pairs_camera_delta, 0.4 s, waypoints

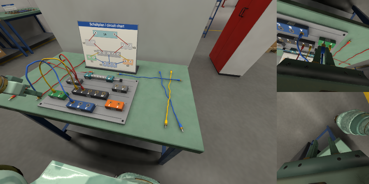R 450 142 303, -1 68 74, -71 51 -48, 34. L -485 8 473, 10 25 96, -98 -14 14, 13. Base. Head 12 47. Camera 497, 0 -68 -74

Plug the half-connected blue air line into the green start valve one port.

R: position x=+1 y=+0 z=+0 rotation rx=-0.1 ry=+0.0 rz=+0.0 | L: position x=+8 y=-39 z=+67 rotation rx=+9.5 ry=+10.8 rz=+8.1 grip=-13 | base forward=+0 left=+0 turn_left=+0.0 | head pan=-0.1 tilt=+0.0
